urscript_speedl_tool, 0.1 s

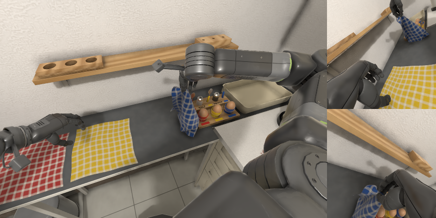R 76 357 454, 0 99 12, 4 -12 99, 0, tips 15 44 122, 20 58 124, 5 57 125, -13 54 121, -28 56 109. L -313 439 299, 18 94 29, -48 34 -81, 47, tips 15 -16 124, 21 -77 125, 4 -78 125, -13 -78 122, -27 -81 109. Base. Head -34 46. Camera 579, 0 72 70, 100 0 0

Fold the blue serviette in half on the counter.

speedl(in_tool([0.057, -0.046, 0.085, 0.07, -0.06, 0.34]), a=5) # right
rq_move(255) # right
set_thumb([0.000, 0.000, 0.000]) # right
set_index([0.000, 0.000, 0.000]) # right
set_middle([0.000, 0.000, 0.000]) # right
set_ring([0.000, 0.000, 0.000]) # right
set_little([0.000, 0.000, 0.000]) # right
speedl(in_tool([-0.005, 0.001, 0.002, 0.00, 0.00, 0.00]), a=5) # left
rq_move(131) # left
set_thumb([0.000, 0.000, 0.000]) # left
set_index([0.000, 0.000, 0.000]) # left
set_middle([0.000, 0.000, 0.000]) # left
set_ring([0.000, 0.000, 0.000]) # left
set_little([0.000, 0.000, 0.000]) # left
set_base([0.000, 0.000, 0.00])
set_head([0.00, 0.00])
